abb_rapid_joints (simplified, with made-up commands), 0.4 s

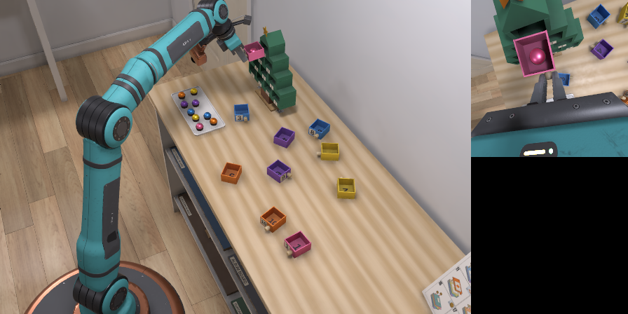R joints -18 14 76 -18 69 -138, 863 195 242, 42 -16 -89, -36 -93 0, 12. Base. Camera -168 -968 1322, 45 54 -71, 75 -67 -3
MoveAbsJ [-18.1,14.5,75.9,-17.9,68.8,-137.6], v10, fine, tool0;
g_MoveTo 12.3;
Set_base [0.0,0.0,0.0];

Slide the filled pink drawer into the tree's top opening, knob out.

MoveAbsJ [-17.8,15.3,74.9,-17.9,68.9,-136.8], v20, fine, tool0;
g_MoveTo 0.0;
